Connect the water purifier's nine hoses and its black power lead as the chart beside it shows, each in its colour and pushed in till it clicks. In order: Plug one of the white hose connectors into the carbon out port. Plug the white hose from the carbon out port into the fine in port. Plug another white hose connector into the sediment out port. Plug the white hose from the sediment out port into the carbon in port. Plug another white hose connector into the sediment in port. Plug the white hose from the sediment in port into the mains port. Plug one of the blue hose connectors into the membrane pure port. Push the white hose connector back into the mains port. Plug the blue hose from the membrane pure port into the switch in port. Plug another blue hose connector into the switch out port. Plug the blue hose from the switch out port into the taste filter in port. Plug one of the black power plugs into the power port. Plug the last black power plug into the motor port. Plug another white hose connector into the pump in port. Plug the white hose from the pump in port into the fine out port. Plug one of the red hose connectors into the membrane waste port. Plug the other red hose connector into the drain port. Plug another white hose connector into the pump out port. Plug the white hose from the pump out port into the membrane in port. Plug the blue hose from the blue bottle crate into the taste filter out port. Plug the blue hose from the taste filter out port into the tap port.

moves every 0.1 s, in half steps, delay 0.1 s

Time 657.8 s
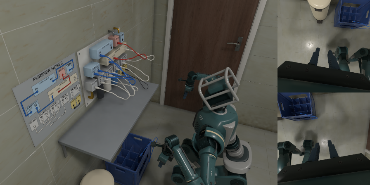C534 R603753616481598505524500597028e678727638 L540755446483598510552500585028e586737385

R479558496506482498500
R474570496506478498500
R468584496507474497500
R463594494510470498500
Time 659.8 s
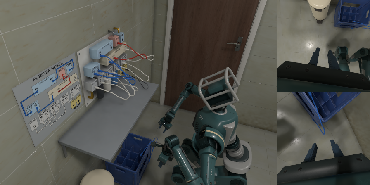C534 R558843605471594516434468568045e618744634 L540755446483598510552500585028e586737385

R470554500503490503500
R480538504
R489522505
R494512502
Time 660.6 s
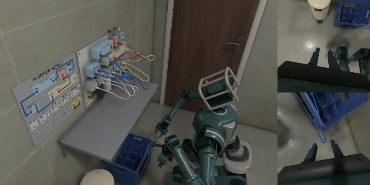C534 R551856604468593516429466561045e611753628 L540755446483598510552500585028e586737385

R492526506
R489534505e483518481
R489536505
R487536506
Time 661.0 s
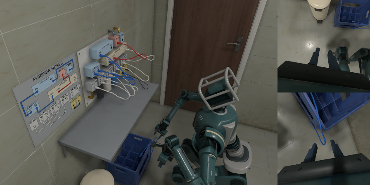C534 R549863606468594516429466561045e609756624 L540755446483598510552500585028e586737385

R487538506
R487536506
R487536506
R487532506
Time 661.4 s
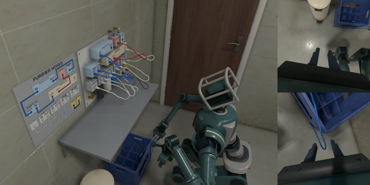C534 R546870607468594516429466561045e607761620 L540755446483598510552500585028e586737385

R491526504
R494514502
hold
R500500500
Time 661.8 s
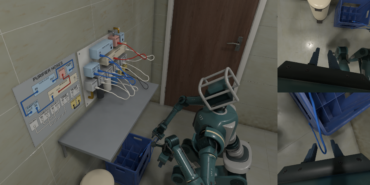C534 R544875608468593516429465561045e605765616 L540755446483598510552500585028e586737385

hold
R500500500500500500460
R499504503499500498460
R495508504499500498460
R496506502500500500465
R498502501
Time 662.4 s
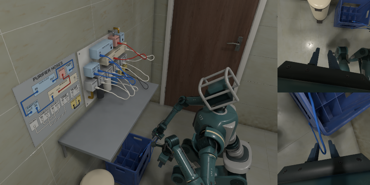C534 R544875608469594515429466561026e605765615 L540755446483598510552500585028e586737385

hold
hold
hold
hold
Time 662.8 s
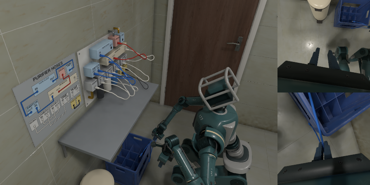C534 R544876608469594516429466561005e605765615 L540755446483598510552500585028e586737385

hold
hold
hold
R502484499
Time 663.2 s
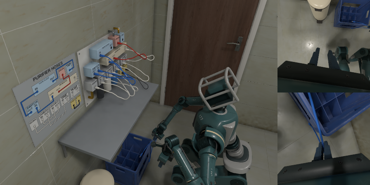C534 R544876608469594516429466561005e605765615 L540755446483598510552500585028e586737385

R504466498
R503450501e504460529
R504442498e505454531
R504436498e507454532
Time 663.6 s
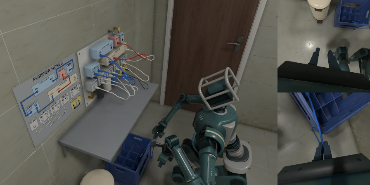C534 R544868608468594516429466561005e606761619 L540755446483598510552500585028e586737385

R506436498
R506436498499500498500
R507434497
R512432497497504499500
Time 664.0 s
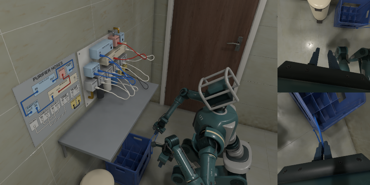C534 R546852607469594515429466561005e609749627 L540755446483598510552500585028e586737385

R517430495497506499500
R523426492495510498500e524454525
R531424491494514496500e528452525
R539422490491516495500e534454524
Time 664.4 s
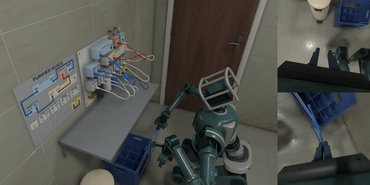C534 R551836606471595514433469567005e615739633 L540755446483598510552500585028e586737385

R542422486489518496500e541458524
R544420485489522496500e544462522
R543420484489524496500e543464519
R540418481489524496500e539464516
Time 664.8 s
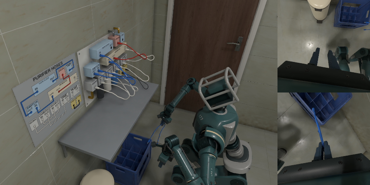C534 R559821603475596512442476577005e622732637 L540756446483598510552500585028e586737385

R535418480490526498500e537466510
R533418479490528498500
R530416478490528498500
R527414477490528498500
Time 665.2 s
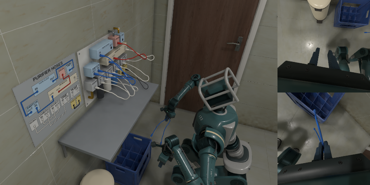C534 R567803599479597509458483589005e630725640 L540755446483598510552500585028e586737385

R525414478490530498500
R523418477491530499500
R519426479491528499500e515470500
R514444483493520499500e511472500
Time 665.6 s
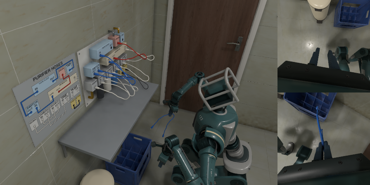C534 R572785594481598506478490597005e636719641 L540755446483598510552500585028e586737385

R510462489496514500500
R506478493
R503488497498504501500
hold
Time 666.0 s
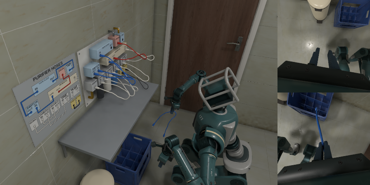C534 R574777592482598504487493599005e638715641 L540755446483598510552500585028e586737385

hold
hold
hold
hold
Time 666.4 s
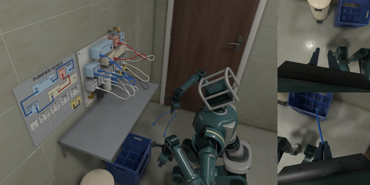C534 R574777592482598504487494599005e638715641 L540755446483598510552500585028e586737385

hold
hold
hold
hold
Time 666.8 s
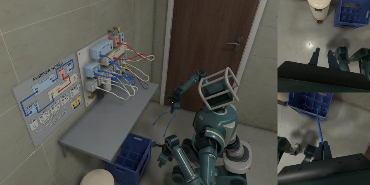C534 R574777592482598504487494599005e638715641 L540755446483598510552500585028e586737385

hold
hold
hold
hold
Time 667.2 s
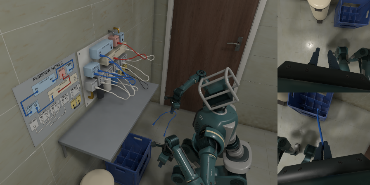C534 R574777592482598504487494599005e638715641 L540755446483598510552500585028e586737385

hold
R500498500
R499496498500504500500
R500494496500508500500
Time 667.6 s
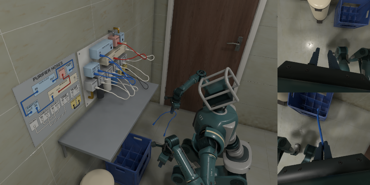C534 R574777592482598504487494599005e638715641 L540755446483598510552500585028e586737385

R499490494500512500500
R501488491500516500500
R501486491500518500500
R502484488498520501500
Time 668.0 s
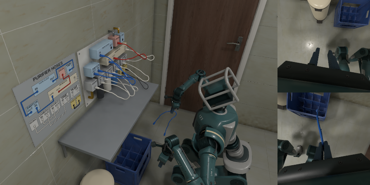C534 R574774590483598506499494600005e636713640 L540755446483598510552500585028e586737385

R501480487498524501500
R500478485498528501500
R499476483500530500500
R499476483501532502500
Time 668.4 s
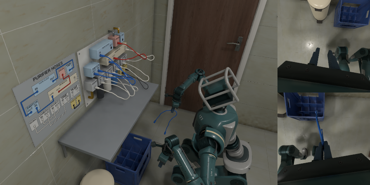C534 R575771587484598507516495599005e634712639 L540755446483598510552500585028e586737385

R499476483499532503500
R501476482498532501500
R501474482498532501500e482474488
R501474482499532503500e483472486
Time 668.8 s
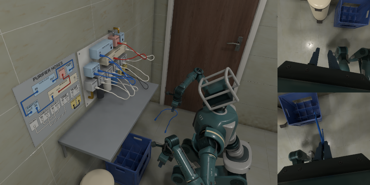C534 R575765583486598510539496592005e629708637 L540755446483598510552500585028e586737385

R499476483499532503500
R499476483498532501500
R499472483500532500500
R498470481501532502500
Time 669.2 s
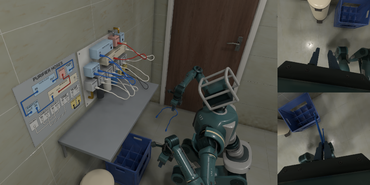C534 R575760580487598512560498580005e625703634 L540755446483598510552500585028e586737385

R497468477501530502500
R493464475499530503500
R491458473499530503500
R490454472501530502500
